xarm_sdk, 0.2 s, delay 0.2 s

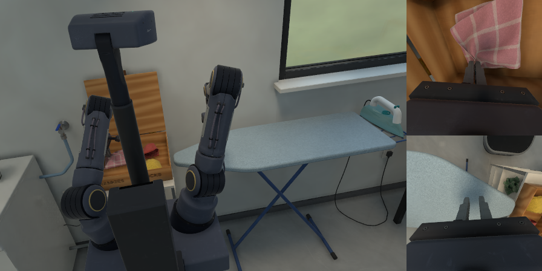R 400 -318 1042, 0 0 -100, -18 98 0, 20. L 637 221 884, 37 0 -93, -88 30 -36, 3. Base. Camera -693 -93 1745, 84 -13 -53, -19 -98 -7
right.set_servo_cartesian([400.1, -317.7, 1042.0, 180.0, 0.1, -169.7])
right.set_gripper_position(153)
left.set_servo_cartesian([636.8, 220.6, 883.9, -159.1, 6.5, -106.5])
left.set_gripper_position(20)
base.move(0.0, 0.0, 0.0)

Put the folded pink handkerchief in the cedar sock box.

right.set_servo_cartesian([400.0, -317.8, 1042.0, 180.0, 0.1, -169.7])
left.set_servo_cartesian([637.7, 217.6, 872.2, -157.4, 6.0, -103.6])
left.set_gripper_position(45)
base.move(-0.1, 0.1, 0.0)
